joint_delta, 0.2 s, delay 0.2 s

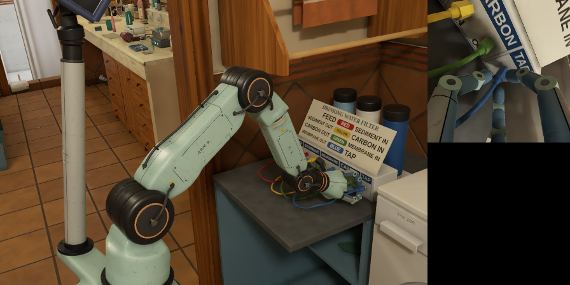R joints 8 40 105 11 -41 57, 661 -133 768, 86 -26 -45, -4 -90 44, 23, tips 0 -19 147, 17 10 146, -17 9 147. Torso joints 137. Base. Camera -432 -716 1487, 60 69 -41, 73 -68 -7

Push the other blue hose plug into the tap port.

R499501500500495499488t500510500i500500500m508495500
